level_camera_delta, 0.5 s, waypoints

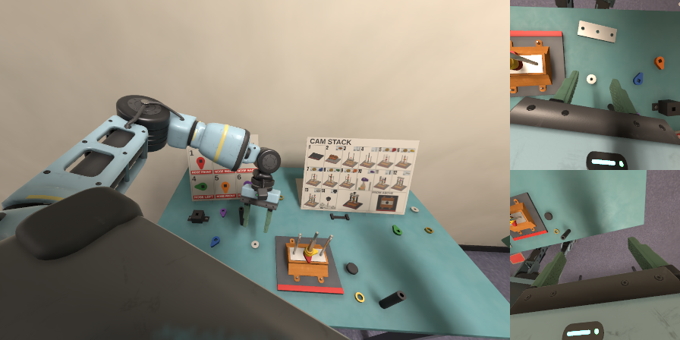R 502 281 137, -1 100 1, 100 1 -5, 109. L 3 477 293, -14 87 -48, -96 1 30, 56. Base. Camera 598, 0 65 76, 100 0 0

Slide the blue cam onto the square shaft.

R500500500 L372571505501521501504 B500500500
